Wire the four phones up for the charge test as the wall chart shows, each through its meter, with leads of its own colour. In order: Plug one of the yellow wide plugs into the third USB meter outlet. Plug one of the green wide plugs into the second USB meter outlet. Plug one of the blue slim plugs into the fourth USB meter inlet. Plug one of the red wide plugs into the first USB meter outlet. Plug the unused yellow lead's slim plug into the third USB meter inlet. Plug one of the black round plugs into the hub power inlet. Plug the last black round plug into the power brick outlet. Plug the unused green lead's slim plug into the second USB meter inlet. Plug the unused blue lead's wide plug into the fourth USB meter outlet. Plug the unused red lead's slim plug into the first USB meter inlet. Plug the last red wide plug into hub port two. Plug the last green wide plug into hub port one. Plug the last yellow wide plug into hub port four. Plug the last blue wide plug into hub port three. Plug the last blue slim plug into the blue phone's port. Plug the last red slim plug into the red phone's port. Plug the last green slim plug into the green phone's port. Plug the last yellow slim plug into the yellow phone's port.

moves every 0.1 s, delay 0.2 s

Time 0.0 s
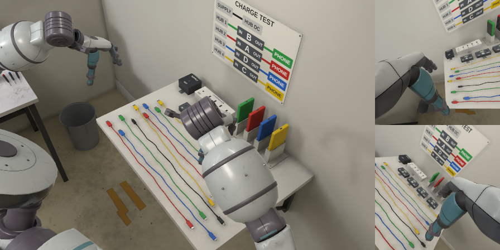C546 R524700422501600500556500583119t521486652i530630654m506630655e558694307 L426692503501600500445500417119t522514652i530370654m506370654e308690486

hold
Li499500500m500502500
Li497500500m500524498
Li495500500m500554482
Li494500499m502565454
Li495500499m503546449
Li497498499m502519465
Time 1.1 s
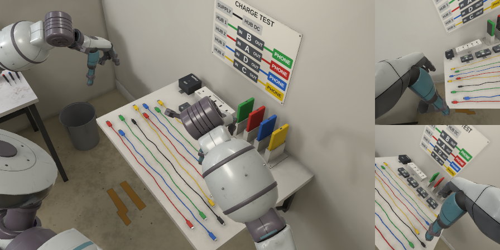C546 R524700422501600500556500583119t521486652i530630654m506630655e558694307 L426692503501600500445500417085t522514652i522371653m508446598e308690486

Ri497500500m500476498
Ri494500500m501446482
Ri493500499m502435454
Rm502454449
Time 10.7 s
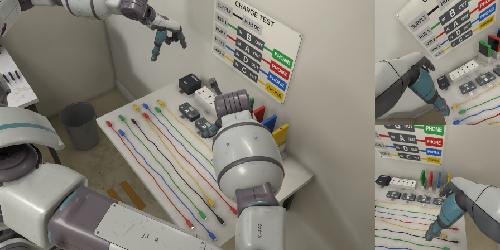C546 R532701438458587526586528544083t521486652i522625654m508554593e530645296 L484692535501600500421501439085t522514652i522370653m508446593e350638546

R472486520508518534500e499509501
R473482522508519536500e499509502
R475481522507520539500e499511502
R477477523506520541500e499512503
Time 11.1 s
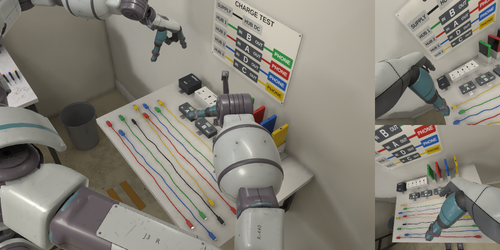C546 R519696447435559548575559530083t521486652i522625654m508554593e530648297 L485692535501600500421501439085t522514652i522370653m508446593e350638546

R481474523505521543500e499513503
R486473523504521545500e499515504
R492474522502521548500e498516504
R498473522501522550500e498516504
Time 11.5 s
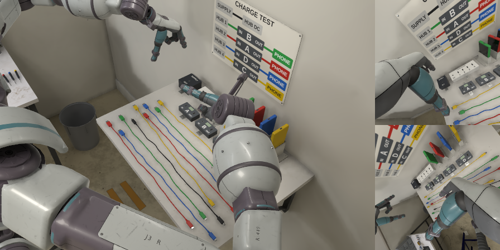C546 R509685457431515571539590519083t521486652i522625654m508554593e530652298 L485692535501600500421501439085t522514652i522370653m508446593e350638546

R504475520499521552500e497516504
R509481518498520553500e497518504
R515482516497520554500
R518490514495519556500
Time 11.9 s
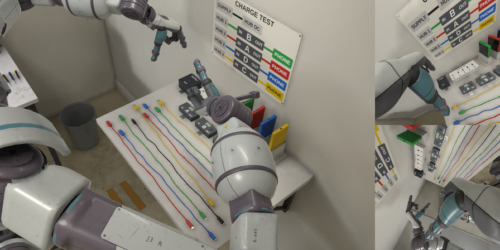C546 R508673467461475589477596517083t521486652i522625654m508554593e530659300 L484692535500600500421500439085t522514652i522370653m508446593e350638546

R521495511494518557500
R522500510494517557500
R523506508494516557500
R522512506494514557500
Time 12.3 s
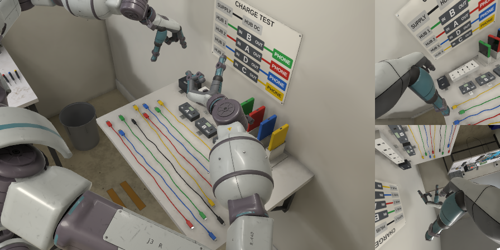C546 R518667473511470595420554526083t521486652i522625654m508554593e528665302 L484692535501600500421500439085t522514652i522370653m508446593e350638546

R520517504494514557500
R518521503494513557500
R515525502494513556500
R512528501494512554500
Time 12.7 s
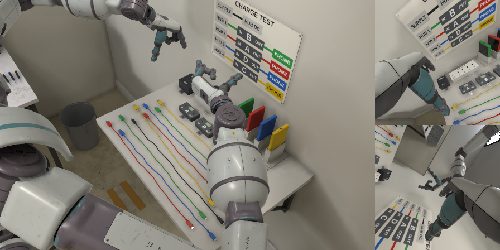C546 R528673476543504590411485543083t521486652i522625654m508554593e526672303 L484692535501600500421500439085t522514652i522370653m508446593e350638546

R508530500494511553500
R505530498494511552500
R501530498494511550500
R498530497494510547500
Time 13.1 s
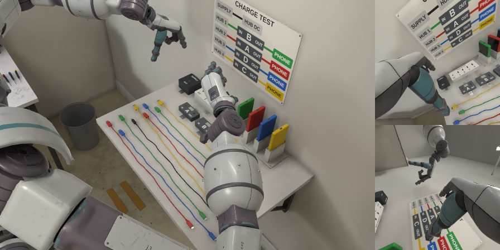C546 R533686476538546580454434559083t521486652i522625654m508554593e524679304 L484692535501600500421500439085t522514652i522370653m508446593e350638546

R495529496494510545500
R494527496494510543500
R491526496494509540500
R491523496494508537500
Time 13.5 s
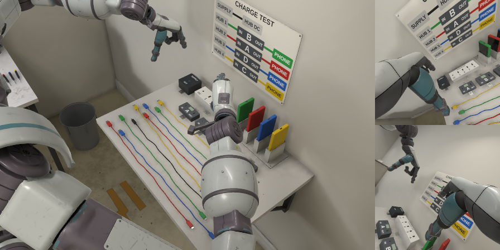C546 R531700474503571571521430569083t521486652i522625654m508554593e520687304 L484692535501600500421500439085t522514652i522370653m508446593e350638546

R490521495494508535500
R490519495494508532500
R489517496494507529500
R489515496495506525500
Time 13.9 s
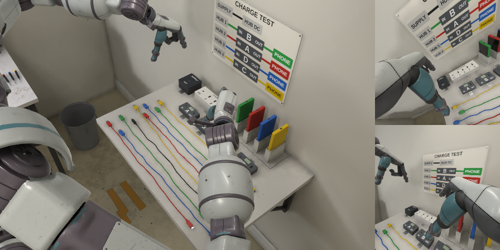C546 R526710472473570566560458568083t521486652i522625654m508554593e517691304 L484692535501600500421500439085t522514652i522370653m508446593e350638546

R490512497495505522500
R491511497496504519500
R493509497496503516500
R494507497497503513500
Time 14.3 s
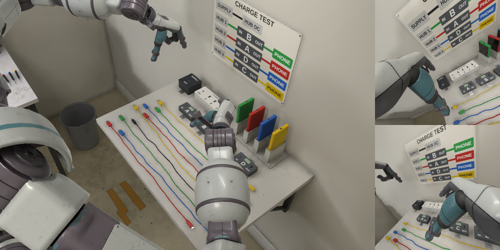C546 R521715470455561565575487565083t521486652i522625654m508554593e515694304 L484692535501600500421500439085t522514652i522370653m508446593e350638546

R495504498498502510500
R496503499498501507500
hold
hold
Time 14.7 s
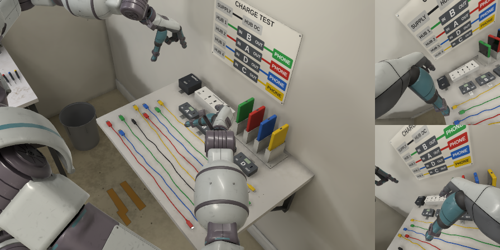C546 R518718469447555564578503562083t521486652i522625654m508554593e514695304 L484692535501600500421500439085t522514652i522370653m508446593e350638546

R489507515t500501500i500499500 L496518503t500499500i500501500
R477514530500501500500t500504501i500495500 L491537505t500496501i500504501
R468520542t500507501i500493500 L486553508t500493501i500507501
R467519545t500509501i500494499 L486554510500499499500t500491501i500509501e487516497
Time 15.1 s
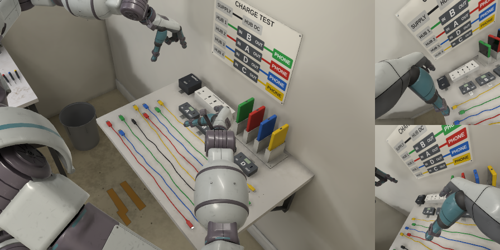C546 R517718471446555564578505562082t521487652i522624655m508554593e514696305 L484693535501600500421501439084t522513652i522371653m508446593e350639546

R466518546t500510500i500494498 L486555509t500490501i500510501e489515497
R465519544t500510500i500493499 L486556507t499490500i499510500e490516497
R466519544t500511500i500492500 L486556506500499500500t499489500i499510500
R466515545t500511500i500491500 L486555508t500489500i500510500
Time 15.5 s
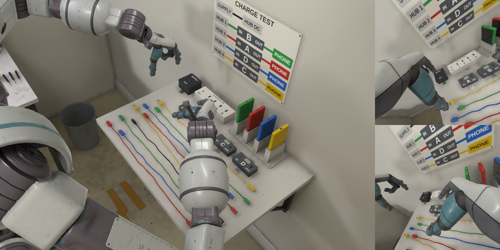C546 R503726489446554564578505562066t522497653i522613655m508554593e507711323 L479715539501600500421501438069t522503653i522382654m508446593e345646545

R468512542t500511500i500490500e477521543 L486555509t500491498i500510495
R472510535499501499500t500511500i500489500e480516536 L486556508t501491492i501510489
R484505521t500511500i500489500e488509522 L488550506t502490485i502509485
R494503507t500510500i500489500e494505509 L490542504t503490482i503508486
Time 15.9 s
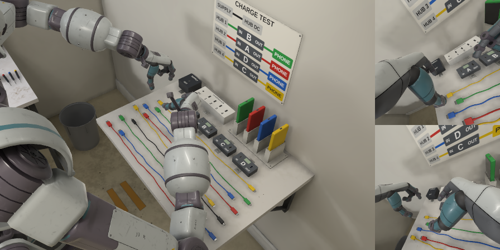C546 R488733508446555564578505562044t522513653i522600655m508554593e497723345 L472741543500600500422500438045t521488652i521399651m508446593e341655542

Rt500509500i501490500e499501500 L494525503i502509492
Rt500509500i500495500 L498509501501499500500t500493495i501509497
Rt499509500i500495500 Lt499492499i501510500
Rt500501500m500500499 Lt500491500i501505500
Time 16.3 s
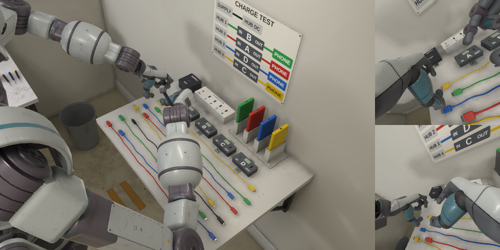C546 R485734512447555564579505561027t522524653i522588655m508554593e495724347 L469755544500600500422500438029t525477634i525409636m508446593e341659542

Rt501510498i502485497m500500497 Li500504500
Rt500501500i500498500m501500500 Lt500499500i500502500
Ri500501500m500500501 Lt500499500
R500500500t500510498i501493498m500500499 Lt500498500
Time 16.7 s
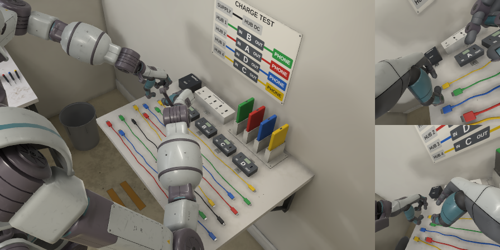C546 R485734512447555564579505561011t522534652i524577653m508554591e495724347 L469756545500600501422501437014t524467634i526418635m508446593e341660542

R499501501t500501500i500502500m500500501 L500502500t500500499i500502499
R496507505t500504499i500499500m500501500 L500512500t500496498i501506498m500500498
R493514508t500495501i499507502m500500501 L500522501499501500500t500498500i500501500m500499500
R491519510500501500500 L500526501t500497499i500502499m500500499
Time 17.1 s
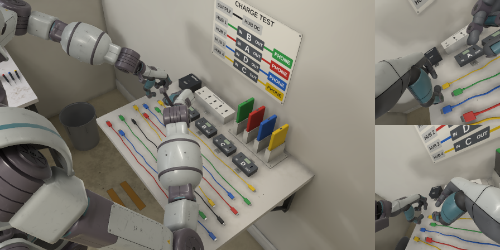C546 R485735512447555564579505561008t522537652i524577653m509554592e495725348 L469756545500600501422501437012t524466633i526420635m508446593e341660541

R492517510501501500500t500497501 L500521502t500500501i500497501m500500501e505507499
R495511506 L500516499e504505499
R499504502 L500511500e502504499
L500506499e501503499
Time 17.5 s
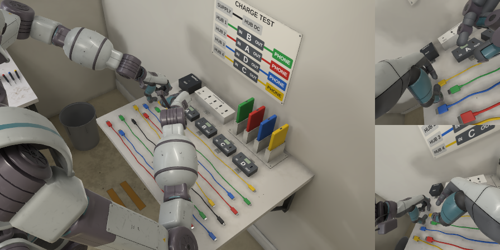C546 R482742516447555565579505561014t521534653i523582655m509554593e490728350 L469766545500600500422500438009t524463633i526421635m508446592e344664541

hold
hold
hold
hold
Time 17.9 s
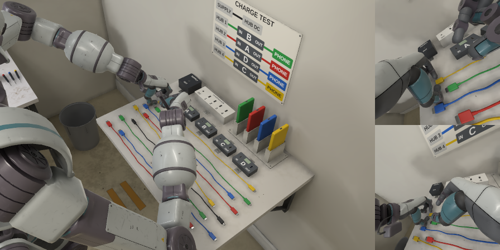C546 R482742516447555565579505561014t521534653i523582655m509554593e490728350 L469768545500600500422500438010t524464633i526420635m508446593e344665540

Lt500498500i500502500
Lt500494500i500505500
Lt500495500i500505500
Li500505500
Lt500498500i501505500
Lt500498500i501505500
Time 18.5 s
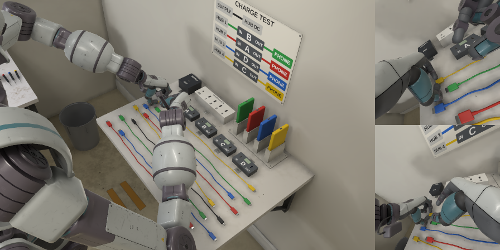C546 R482742516447555565579505561014t521534653i523582655m509554593e490728350 L469768545500600500422500438004t524459633i526424635m508446593e344665540

Lt500502499i500501499
Lt500498498i500503498m500500499
L500500500m500500497
L500496500500500499500t501496499i501503499m500500496
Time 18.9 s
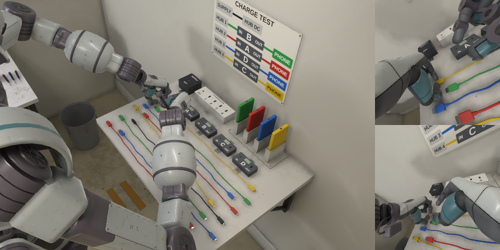C546 R482742516447555565579505561014t521534653i523582655m509554593e490728350 L469768545500600500422500438001t524459634i527428636m508446593e344665540

L499492499499500499500t501495499i501504499m500500496
L496490496495500496500t501495498i501505498m500500496
R498502501 L494491494490500492500t501494498i501506498m500500496
R491514510 L491494493487500490500t501493497i501507497m500500496
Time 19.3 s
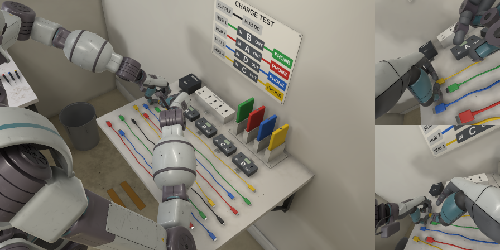C546 R482742516447555565579505561014t521534653i523582655m509554593e490728350 L469766544501600499422500438001t524458633i527428636m508446588e342663541

R484526519 L491495493487500490500m500500497
R481531523e481510520 L491496492487500490500t501492496i501508496m500499497
R485527519 L492495493488500490500
R491516511 L495496495491500493500t501490496i502509496m500499497
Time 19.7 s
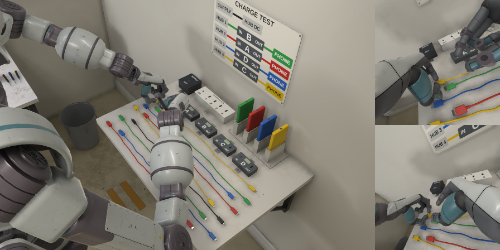C546 R479747520447555565579505561014t521534653i523582655m509554593e487730354 L467763541513598485422500438001t525458634i527428636m508446584e334662540

hold
Lt500492496i501508496m500500498
hold
Lt501492496
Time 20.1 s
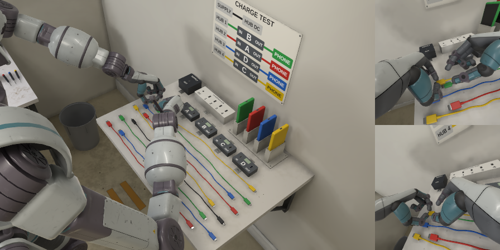C546 R474754525447555565579505561014t521534653i523582655m509554593e482732358 L465762539522594473422501438001t525458634i528428636m508444580e329660539

hold
hold
hold
R495508503503504502500
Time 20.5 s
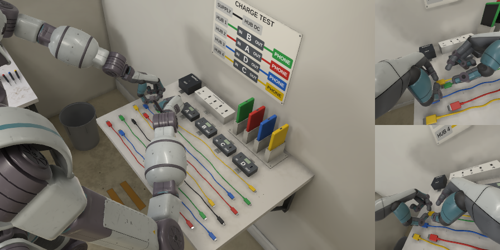C546 R474754525447555565579505561014t521534653i523582655m509554593e482732358 L465762539522594473422501438001t524458634i527428636m508444579e329660539

R490516506506507503500
R485520508505506503500
R489513510
R492508509501502500500
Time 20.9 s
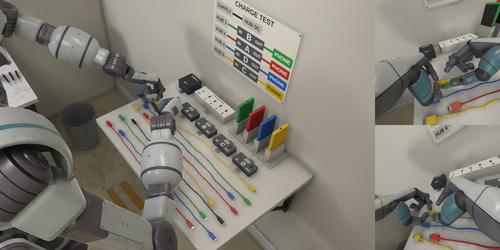C546 R473758526449551569582504557014t521534653i523582655m509554593e475736358 L465762538522594473422500438001t524458634i527428636m508444579e329660539

R495507507
R497504503
hold
R499500500
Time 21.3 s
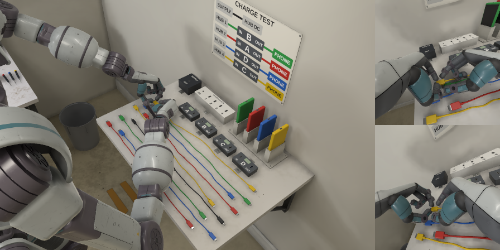C546 R469762530451549572584504555014t521534653i523582655m509554593e467740362 L465762538522594473422501438001t524458634i527428636m508444579e329660539

hold
hold
hold
R499500500501500499500t500504500i500496500
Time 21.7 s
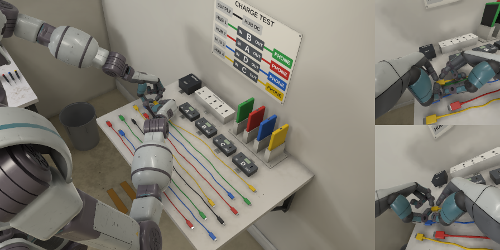C546 R469762530451549572584504555014t521534653i523582655m509554593e466740362 L465762538522594473422501438001t524458634i527428636m508444579e329660539

R498500501502499497500t500505500i500495500
Rt500505500i501495500
R500500501501500499500t500504500i501495500
R500500500t500504500i501494500
Rt500504500i499500500
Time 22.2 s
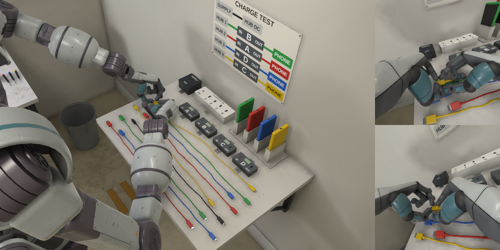C546 R468762530451549572583500555007t522538653i523578655m509554593e466740362 L465762538522594473422501438001t524458634i527428636m508444579e329660539

Rt500504500i500501499
Rt500502499i501494498 Lt501495498i501505497m500500499
Rt501508497i502486497m500500497
Rt501515495i503480495m500499496 Lm501500500
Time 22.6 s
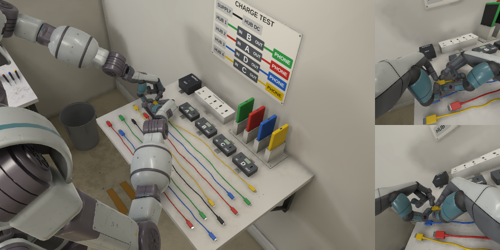C546 R468762530452549573583500555002t522543653i524577655m509554593e465740361 L465762538522594473422501438001t524458634i527428636m508444579e329660539

Rt501518494i503480493m500500496
Rt502518494m500500496 Lt501494497i501506497
Rm500500496 Lt501493497
Rm500500496 Lt501491496i501507496
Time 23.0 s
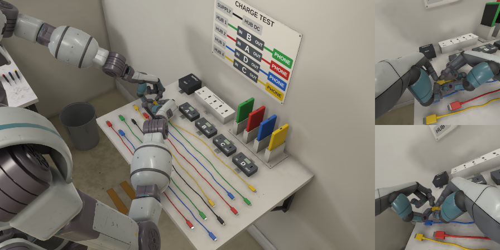C546 R469762530452549573583500555000t521543653i524573655m509554588e465740362 L465762538522594473422501438002t524459634i527429636m509444579e329660539

Rt505517494m500500497 Lt502490496i502508496
Rt507517495
Rt507517495
Rt507517495
